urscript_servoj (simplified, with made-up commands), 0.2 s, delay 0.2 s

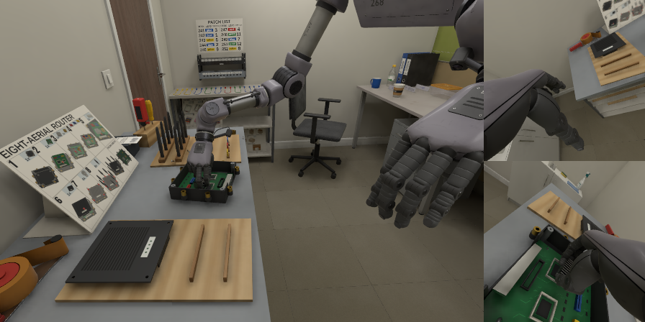R joints 13 16 70 51 -62 -65, 505 -309 898, 5 3 -100, 66 75 5, 24, tips 15 29 123, 22 60 123, 5 77 126, -12 43 56, -28 40 51. L joints 9 12 127 20 -98 -3, 470 280 1173, 0 0 -100, -97 26 0, 96, tips 15 12 123, 26 -105 124, 5 -106 125, -16 -106 122, -40 -102 103. Torso joints 678. Base. Camera 796 379 1366, -47 -74 -47, -83 55 -3
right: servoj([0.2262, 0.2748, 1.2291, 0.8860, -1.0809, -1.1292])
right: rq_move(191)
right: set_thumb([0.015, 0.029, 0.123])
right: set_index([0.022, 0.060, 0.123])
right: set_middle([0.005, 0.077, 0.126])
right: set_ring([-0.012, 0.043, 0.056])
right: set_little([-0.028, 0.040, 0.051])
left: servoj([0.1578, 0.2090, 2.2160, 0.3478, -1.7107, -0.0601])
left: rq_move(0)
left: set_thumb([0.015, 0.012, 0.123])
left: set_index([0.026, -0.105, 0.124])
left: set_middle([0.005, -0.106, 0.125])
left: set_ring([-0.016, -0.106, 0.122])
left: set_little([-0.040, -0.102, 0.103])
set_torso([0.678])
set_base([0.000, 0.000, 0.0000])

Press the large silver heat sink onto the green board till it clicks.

right: servoj([0.2257, 0.2780, 1.2441, 0.8825, -1.0917, -1.1169])
right: rq_move(230)
right: set_thumb([0.018, 0.058, 0.111])
right: set_index([0.021, 0.054, 0.120])
right: set_middle([0.005, 0.051, 0.117])
left: servoj([0.1567, 0.2083, 2.2149, 0.3471, -1.7090, -0.0610])
